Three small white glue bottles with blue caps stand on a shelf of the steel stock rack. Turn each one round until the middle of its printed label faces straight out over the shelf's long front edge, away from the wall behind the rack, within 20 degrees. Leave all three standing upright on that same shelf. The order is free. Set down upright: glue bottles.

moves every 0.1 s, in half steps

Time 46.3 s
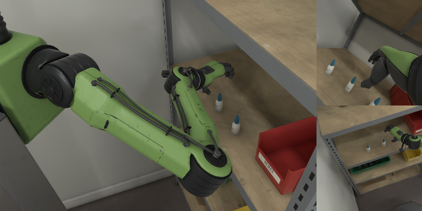C543 R541646435536587535571450550070t515504625i521589626m504589625r487590621e516620331

done
